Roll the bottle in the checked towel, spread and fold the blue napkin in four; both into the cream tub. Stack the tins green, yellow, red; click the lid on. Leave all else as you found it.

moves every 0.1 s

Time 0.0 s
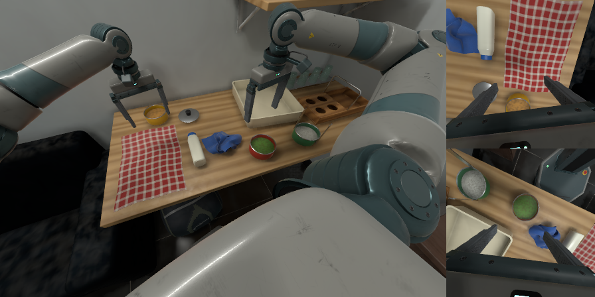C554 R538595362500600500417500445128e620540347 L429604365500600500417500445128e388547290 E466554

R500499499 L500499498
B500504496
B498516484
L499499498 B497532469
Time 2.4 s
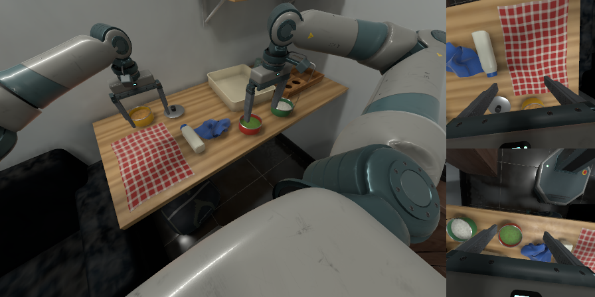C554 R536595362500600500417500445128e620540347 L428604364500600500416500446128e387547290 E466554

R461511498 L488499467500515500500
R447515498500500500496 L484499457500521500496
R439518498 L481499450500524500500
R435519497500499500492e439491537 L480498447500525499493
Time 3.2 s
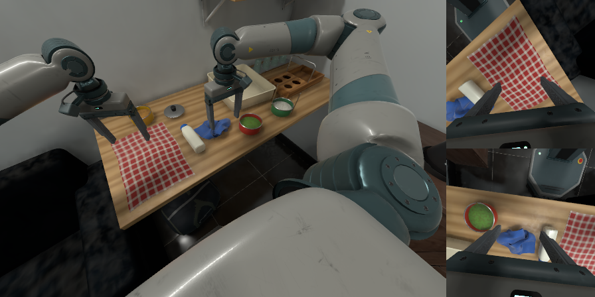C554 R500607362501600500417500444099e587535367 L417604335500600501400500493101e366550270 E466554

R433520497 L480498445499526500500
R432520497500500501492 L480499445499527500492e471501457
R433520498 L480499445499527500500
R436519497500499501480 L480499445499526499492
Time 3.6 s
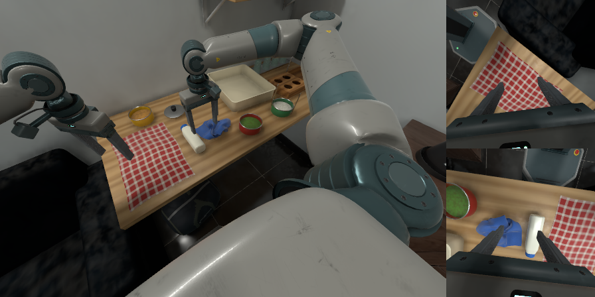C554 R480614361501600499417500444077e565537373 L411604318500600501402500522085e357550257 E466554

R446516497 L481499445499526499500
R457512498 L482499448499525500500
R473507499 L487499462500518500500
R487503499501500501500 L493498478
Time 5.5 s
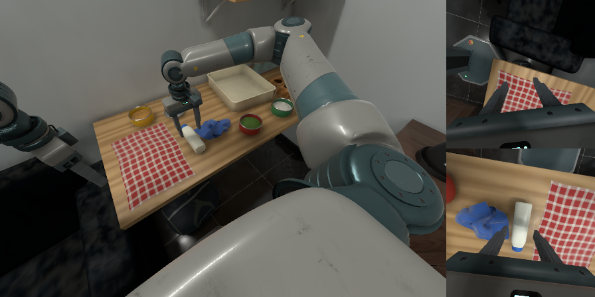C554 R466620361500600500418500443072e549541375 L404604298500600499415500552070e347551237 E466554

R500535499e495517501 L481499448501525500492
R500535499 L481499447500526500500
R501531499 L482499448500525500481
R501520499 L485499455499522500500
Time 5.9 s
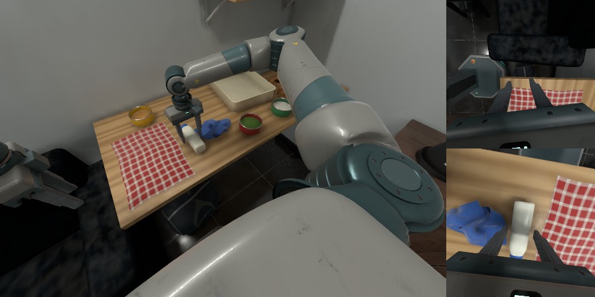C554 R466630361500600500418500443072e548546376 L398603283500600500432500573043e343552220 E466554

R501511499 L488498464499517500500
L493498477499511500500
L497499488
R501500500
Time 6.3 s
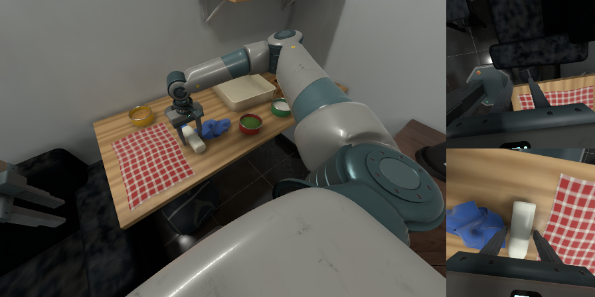C554 R466633361500600500418500443072e548547376 L394603274500600500444500583043e342552210 E466554

R501500500500499500460
R501499500500499500460
R501499500500500500470
hold
R501497499
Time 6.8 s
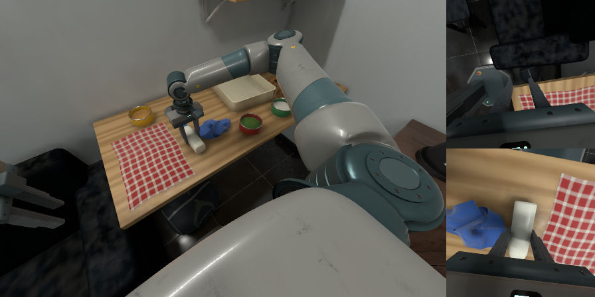C554 R466633361500600500418500442049e548547376 L394603274500600500445501583043e342552209 E466554

R501487499
R500475498
R494465496500504500500
R489463492500510500500
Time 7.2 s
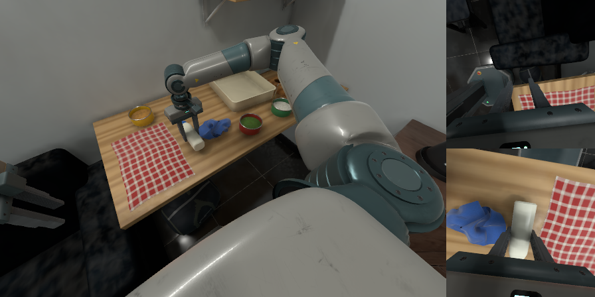C554 R465627361500600500417500444049e548545375 L394603274500600500444501583043e342552209 E466554

R485472489500517500500
R482482487500522500500
R481492486500524500500
R479496485500525500500
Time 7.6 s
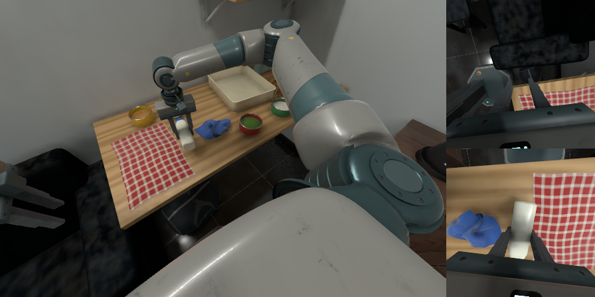C554 R460621357500600500407500464049e542541375 L394603274500600500444501583043e342552209 E466554

R478498484500526500500e472497497
R477499484500526500500
R476499484500526501500
R477499484500526501500
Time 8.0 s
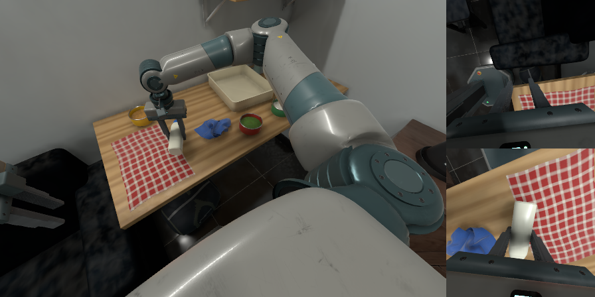C554 R452621352500600500400500492049e534540374 L394603274500600500444501583043e342552209 E466554

R477499484500526501500
R477499484500526500500
R477499484500526500500
R477500483500526500500
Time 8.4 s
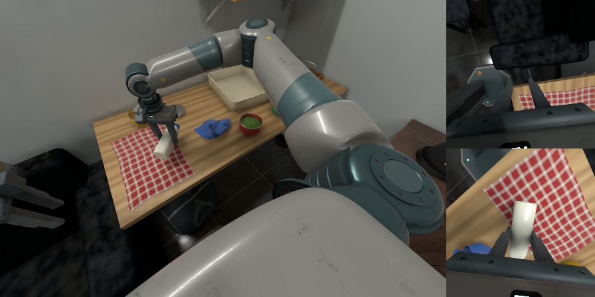C554 R444622348500600500402501521049e526540373 L394603274500600500444501583043e342552209 E466554

R478500484500526501500
R478500484500526501500
R478499484500526501500
R477499484500526500500e473497491
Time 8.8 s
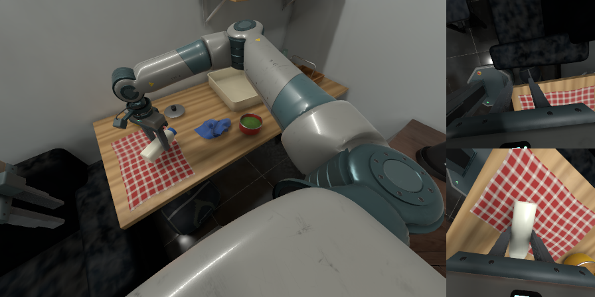C554 R437622343500600500412500548049e518541371 L394603274500600500444500583043e342552209 E466554

R477499484500526500500
R477499484500526500500
R478499484500526501500
R478499484500525501500
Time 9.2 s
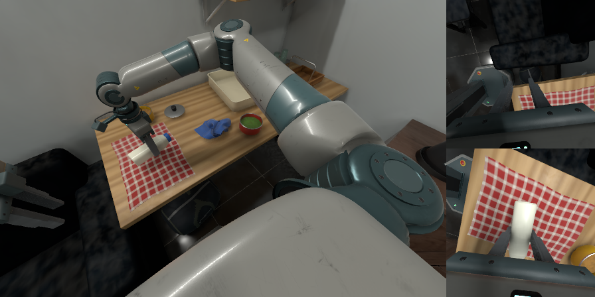C554 R430622338500600500429500571049e509540368 L394603274500600500444501583043e342552209 E466554

R481499487500522501500
R486499489500518500500
R491499493
hold
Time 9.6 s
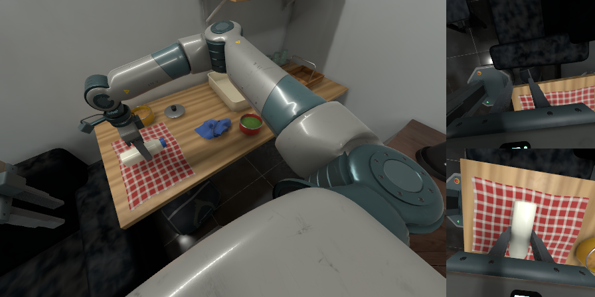C554 R425623335500600500443500582049e503540365 L395603274500600500444501583043e342552210 E466554

hold
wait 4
R502498500500501500500
hold
hold
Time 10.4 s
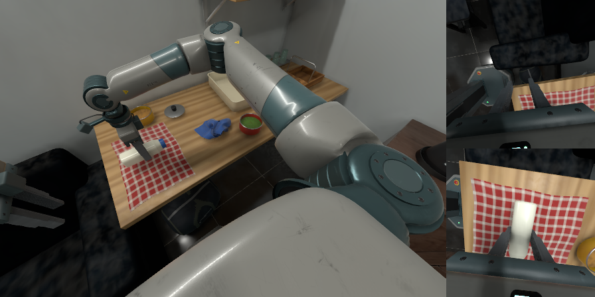C554 R425623335500600500444500583049e503540365 L395603274500600500444501583043e342552210 E466554

hold
hold
R501508500
R501519500
R501528500
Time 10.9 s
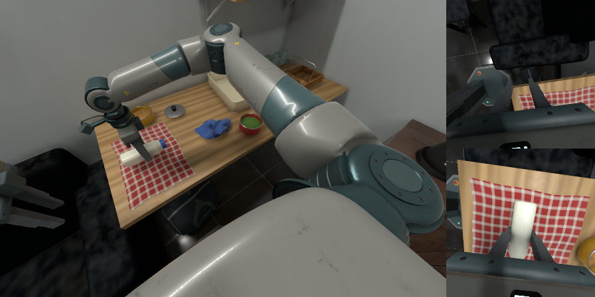C554 R425625335500600500445501583049e503542365 L395603274500600500444500583043e342552210 E466554

R502529500
R502520500
R502511499500500501523 L502498500
R501503499
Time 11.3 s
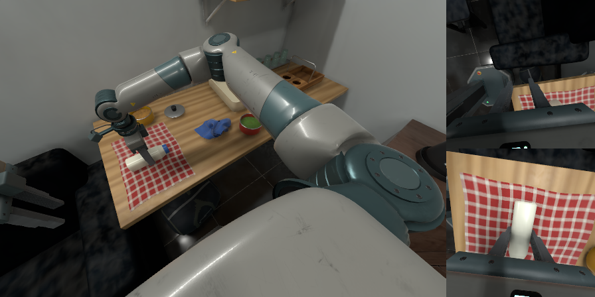C554 R425633335500600500445501583051e502546365 L395603274500600500444501583043e342552209 E466554

hold
hold
R501498500
R501490500
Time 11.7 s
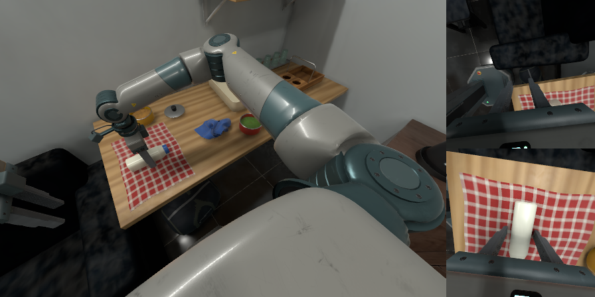C554 R425633335500600500445500583072e502547365 L395603274500600500444501583043e342552210 E466554

R501478500 L503500501
R502462500 L509504504
R504451499 L517511510e501504519
R514457496 L529519517
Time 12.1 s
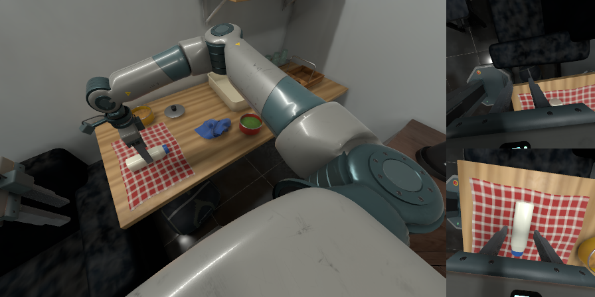C554 R425622335500600500445500583072e503541365 L397605276500600500444500583043e342552212 E466554

R527471492 L539527524
R542490485e525487509 L546531529
R552503479500500499494e529494511 L550534531
R558511474 L550534531
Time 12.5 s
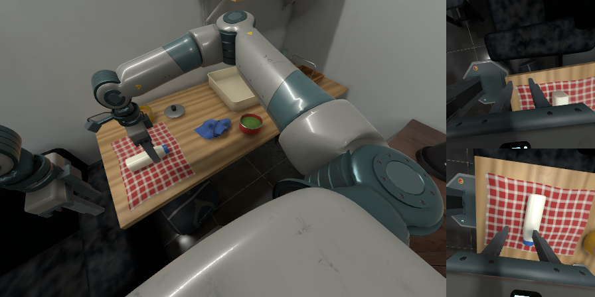C554 R437618330500600500445500583066e511536368 L411615284500600499444501583043e345557229 E466554

R559513471500500499492 L549533529501500500496
R560514473 L542528525
R558514475500500500482 L533522519
R550512480 L521513512
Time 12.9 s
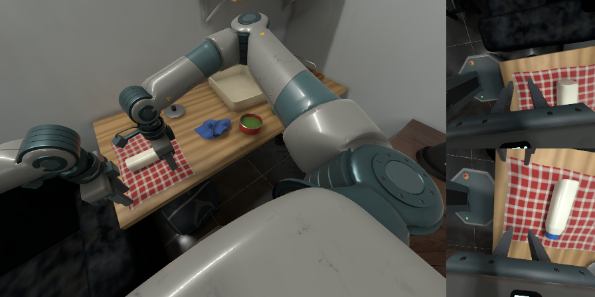C554 R455623322500600501445499583040e520537371 L423624292500600500444500583039e352564246 E466554

R539510484
R525506490499500499500
hold
hold
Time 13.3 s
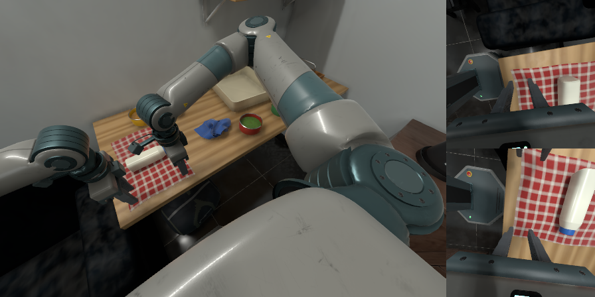C554 R463625319500600500445500583040e525539373 L425625293500600500444500583039e353566248 E466554

hold
hold
R500506500 L501506499
R499513501 L501513499
R499521501 L501521499
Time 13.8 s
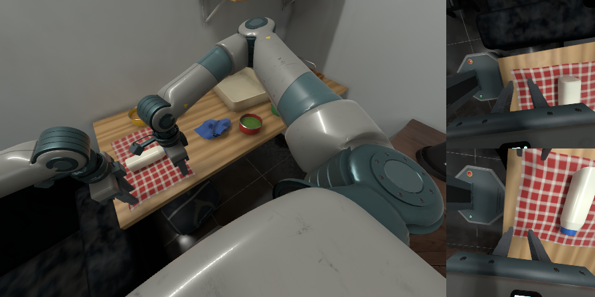C554 R463626319500600500445500583040e525540373 L425625293500600500444500583039e353567248 E466554

R499524501 L501525499
R500524500e497517500 L501525499
R500521500e497512500 L501522499
R499514502e499509500 L499515501
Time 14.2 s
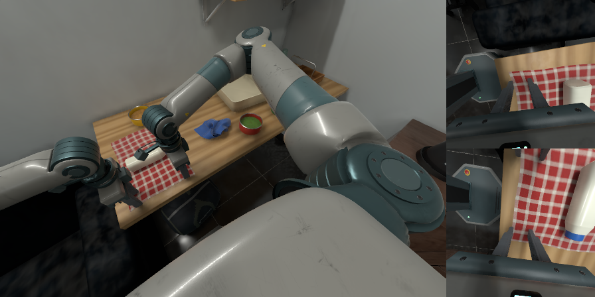C554 R462633319501600500445501583040e524545373 L425633293500600500444500583039e354572247 E466554

R498508505500500501486e501504500 L497508504500500500487
R496504507e503502501 L496504507
R495504509500500500490e501504500 L494504509500500500490
R494504510500500500490e502503501 L494503510500500500490
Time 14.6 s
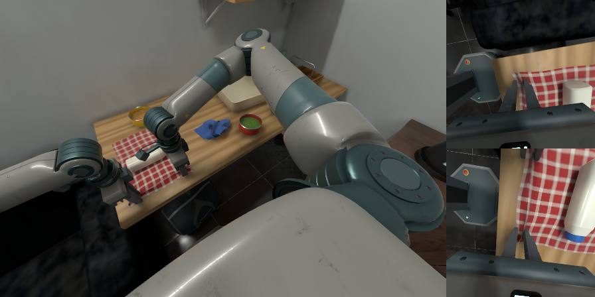C554 R461636322500600499445500583016e524546373 L423636295500600500445500583019e354573247 E466554

R494503510501500500492e500503500 L493503509500500500491
R496503509501500500492 L494502507500500500492
R498502505501500500495 L497502504500500500495
R500502503500500500495 L498501502
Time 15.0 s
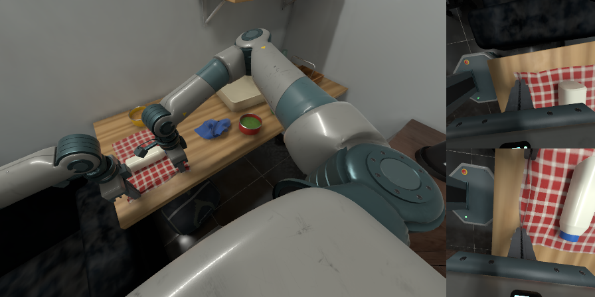C554 R459635324500600500444500583003e524546373 L422635297501600499445501583002e354573247 E466554

R500499502 L499499501
R499491504 L497490503
R496479507 L494479507
R493462512501500500500 L490461514
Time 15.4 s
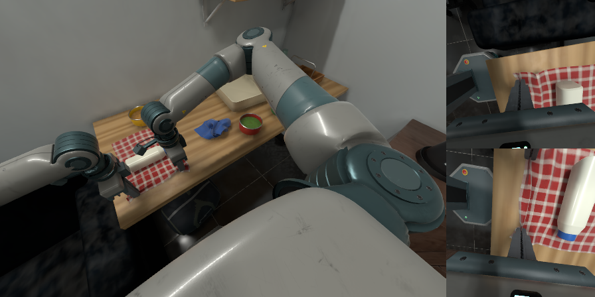C554 R459634324500600499444501583002e525545373 L422634298501600499445501583002e354571247 E466554

R489449518 L486449520
R483446527 L480445530
R477450537e502471497 L474451538
R470463546e498480497 L468463546
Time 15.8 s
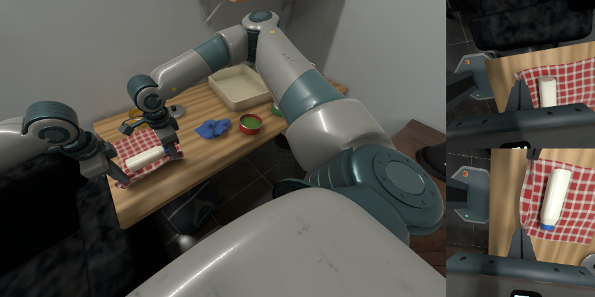C554 R454618332500600500444500583002e527536373 L416618306501600500445501583002e353561250 E466554

R465476553e490489496 L464477552
R464496554 L463496554
R465513553 L464513552
R472530543 L470529543
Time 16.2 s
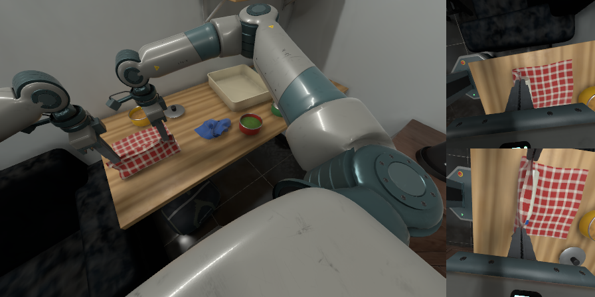C554 R443614348500600499444501583002e524534371 L405614323502600499445502583002e356558255 E466554

R479539533 L477539532
R488540520 L486540519
R494535511 L492535509
R498524504 L497524503
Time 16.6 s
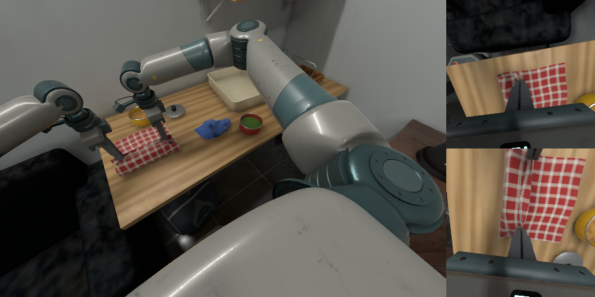C554 R437625357500600499444501583002e520542371 L399625331501600499445502583002e358564257 E466554

hold
L500507499501500501500
hold
hold
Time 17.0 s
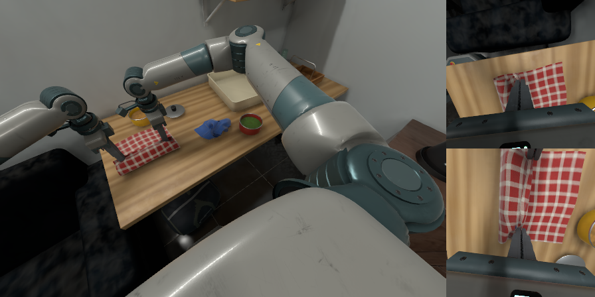C554 R437628357500600500444500583002e519544371 L399628332501600500445500583002e358565257 E466554

hold
hold
hold
R502501499500500500522 L501502498499500501522
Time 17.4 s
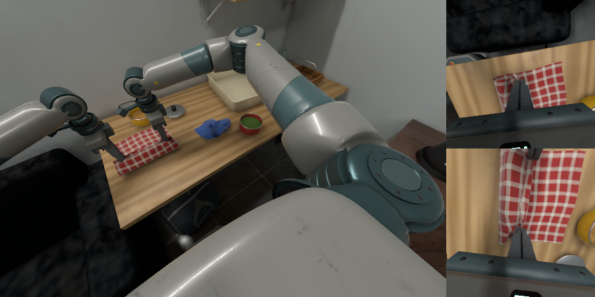C554 R437628357500600500444500583002e519544371 L399628332501600500445500583002e358565257 E466554

hold
hold
hold
R500499500 L500498499
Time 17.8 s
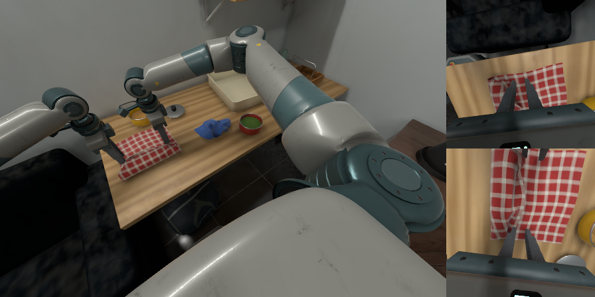C554 R437629357500600500444500583024e520544371 L399629332500600499445501583024e358565257 E466554

R497497504 L497490502
R495492507 L493480505501500500500e500485504
R495483507 L493466503501501501500e498477502
R498474505 L496457498502504502507e496473499
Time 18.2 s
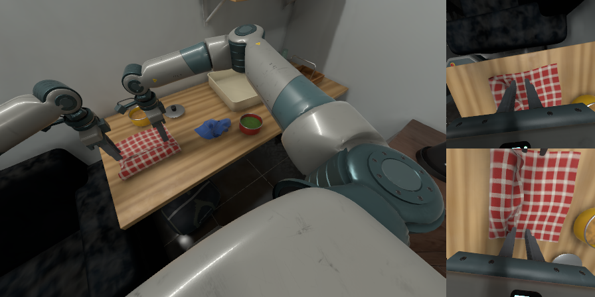C554 R436626359500600500444500583024e519543371 L397623333500600500445500583027e358562257 E466554

R505464504500497500500 L500461495504509506500e497477499
R513460506501494500503 L503472496507514509506
R520469508500488500500 L504483497508518512500
R526483511500482500500 L505489499509519513505
